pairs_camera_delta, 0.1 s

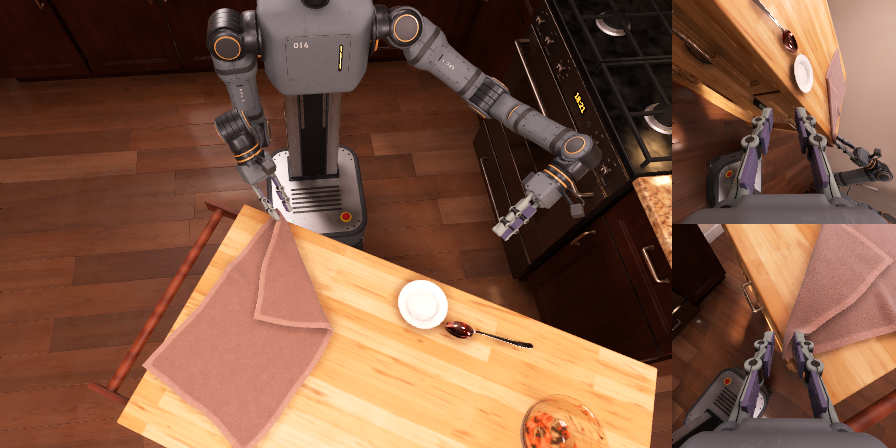R -138 -38 1125, 41 80 43, -77 56 -31, 25. L 388 13 1048, -63 73 25, -60 -27 -75, 30. Camera 1948, 3 -44 -90

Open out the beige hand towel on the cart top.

R: position x=-4 y=-2 z=-18 rotation rx=-0.7 ry=+1.1 rz=+0.6 grip=+2 | L: position x=+0 y=+0 z=+0
